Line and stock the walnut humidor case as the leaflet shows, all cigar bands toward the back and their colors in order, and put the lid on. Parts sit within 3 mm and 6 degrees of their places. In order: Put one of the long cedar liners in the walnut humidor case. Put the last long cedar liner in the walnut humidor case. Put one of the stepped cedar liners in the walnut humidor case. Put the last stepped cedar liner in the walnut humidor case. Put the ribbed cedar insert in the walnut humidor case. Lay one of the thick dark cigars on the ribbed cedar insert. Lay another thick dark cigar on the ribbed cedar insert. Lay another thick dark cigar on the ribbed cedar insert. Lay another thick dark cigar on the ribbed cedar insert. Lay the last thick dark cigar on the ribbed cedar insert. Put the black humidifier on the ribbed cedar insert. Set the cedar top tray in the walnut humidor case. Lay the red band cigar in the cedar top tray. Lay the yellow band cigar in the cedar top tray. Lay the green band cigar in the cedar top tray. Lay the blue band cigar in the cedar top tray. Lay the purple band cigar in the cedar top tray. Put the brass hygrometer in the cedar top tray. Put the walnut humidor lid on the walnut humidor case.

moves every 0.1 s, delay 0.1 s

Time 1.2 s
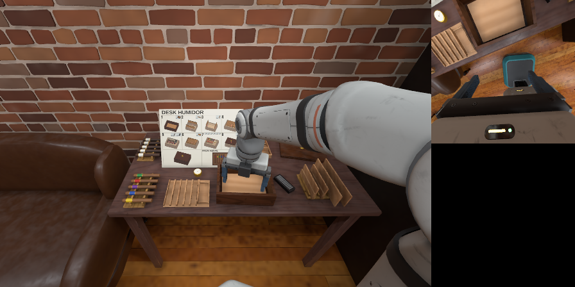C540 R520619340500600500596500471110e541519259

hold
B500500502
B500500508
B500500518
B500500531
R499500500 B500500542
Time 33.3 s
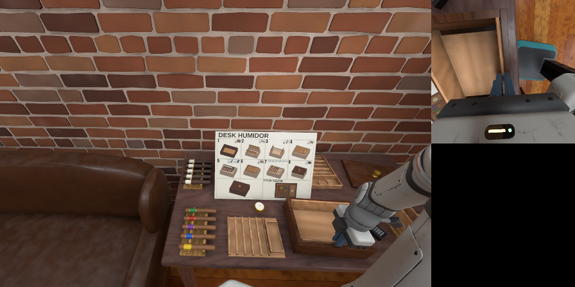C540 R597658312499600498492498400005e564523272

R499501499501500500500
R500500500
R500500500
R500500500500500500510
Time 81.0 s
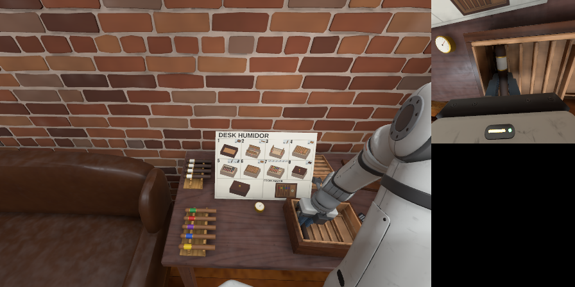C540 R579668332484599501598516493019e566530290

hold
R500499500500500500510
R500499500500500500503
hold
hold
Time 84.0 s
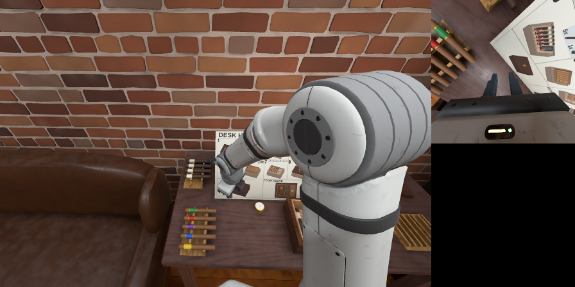C540 R511653358509597523555476580025e531526286

R449501523506478494500
R451501526506479495500
R454501532506480496500
R458501537506482498500
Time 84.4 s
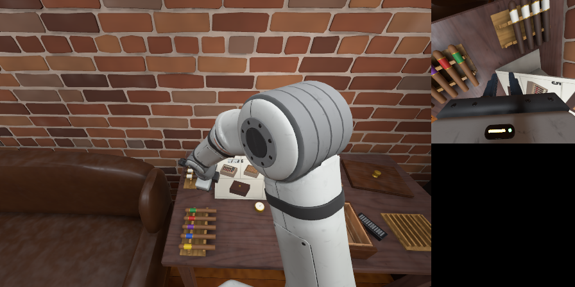C540 R489653368508594533525466591025e520531292

R464502536506485499500
R471505533505488500500
R482510526503492500500
R492514518502496500500
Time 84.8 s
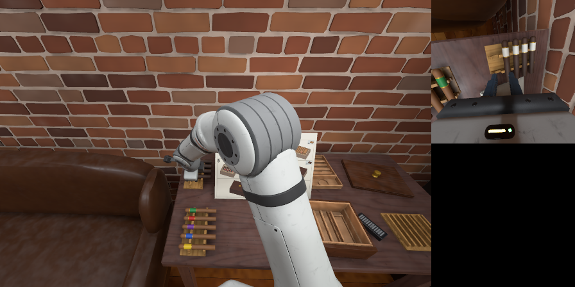C540 R475655383502591541504459591025e512538300

R498512511
R500507505
R500503502
hold
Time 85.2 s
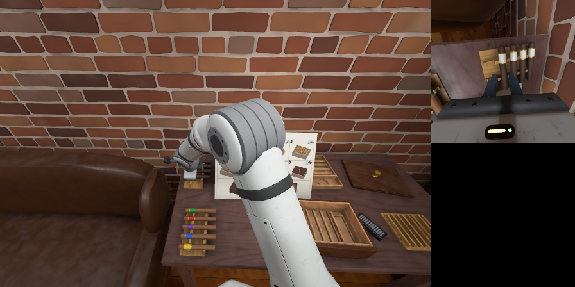C540 R473660387502591542503458591025e509542305

hold
R501500500500499500500
hold
hold
hold
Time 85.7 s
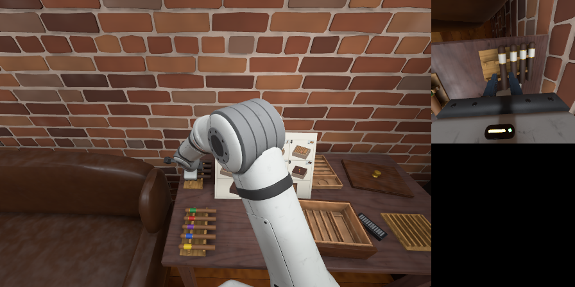C540 R474660387501591542502458591025e509543305

R502510504
R504520509
R504523511
R502519510
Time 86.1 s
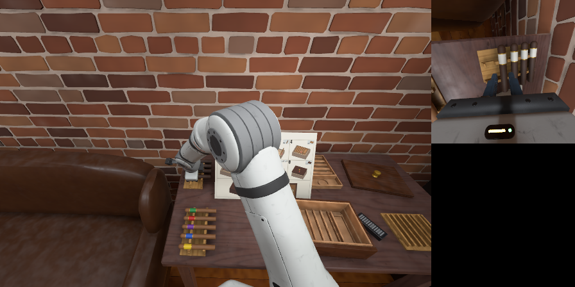C540 R474664389501591542502458591025e509545308

R500515507
R500511505
R501506503
hold
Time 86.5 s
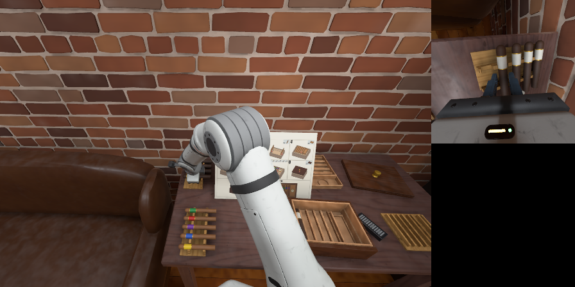C540 R475671392501591542502458591025e507550312

R500500500
R499500499500500500489
hold
hold
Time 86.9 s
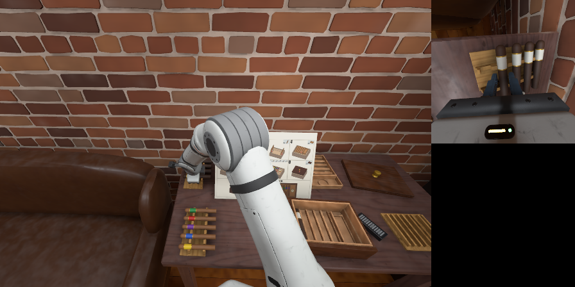C540 R475672392501591542502458591025e507551313

hold
hold
hold
R500500500500500500494
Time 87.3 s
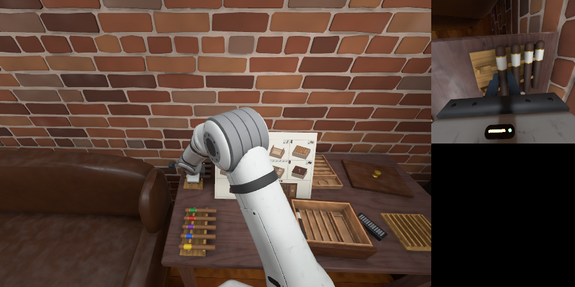C540 R475672392501591542502458591019e507550313

R500495498
R500487494
R498476490
R494467487
R493463488
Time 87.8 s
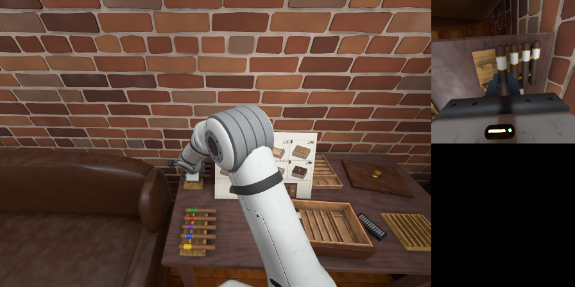C540 R474666390501591542502458591019e508547309

R493463490
R496470490
R498481488
R501491482
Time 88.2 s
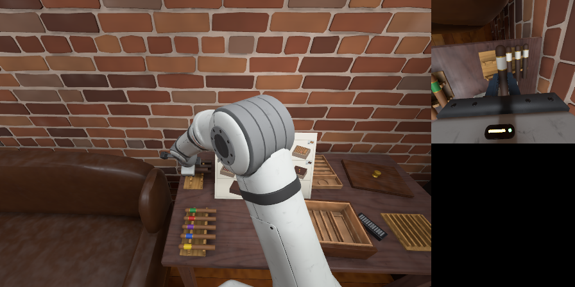C540 R472651385501591542502458591019e511539300

R503497476499502501500
R512499474499505502500
R524501478497509503500
R537501481496514504500
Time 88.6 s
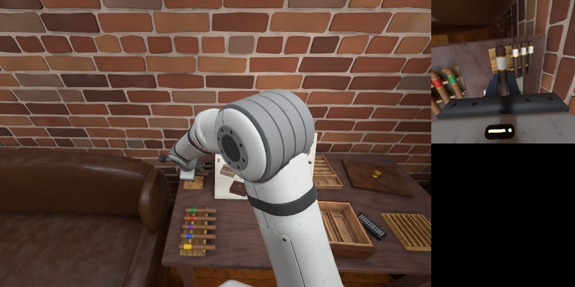C540 R474649376501591542506458591019e513534294

R546502482495518505500
R550502480494520506500
R551502480494520506500
R552502480494520505500
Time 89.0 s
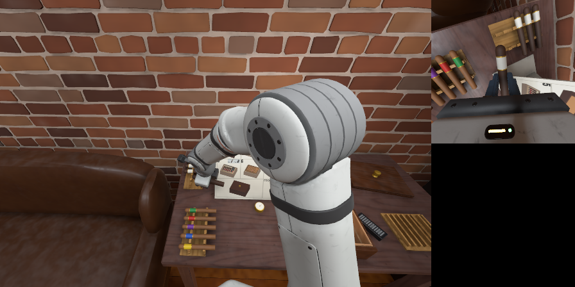C540 R492650368503594535531466589019e522529289

R552502480494520505500
R551501480494520506500
R551501479494521506500
R551502479494521505500
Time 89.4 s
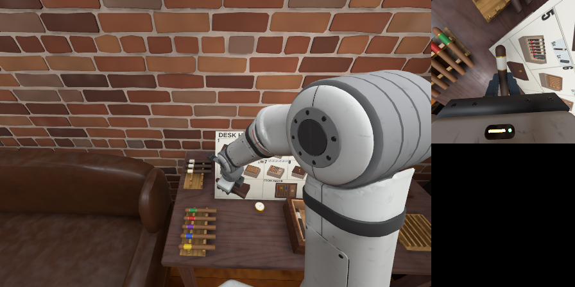C540 R515650359503597525559478577019e533525284

R551502480494520505500
R551501480494520506500
R550501480494520506500
R550501480494520505500
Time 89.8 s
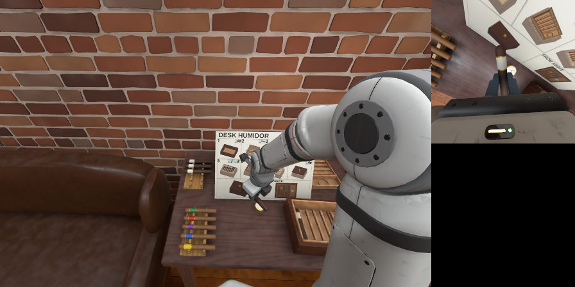C540 R537651350501599516582490557019e542523280

R550501481494520505500
R551501480494520505500
R551502480494520505500
R550502481494520505500
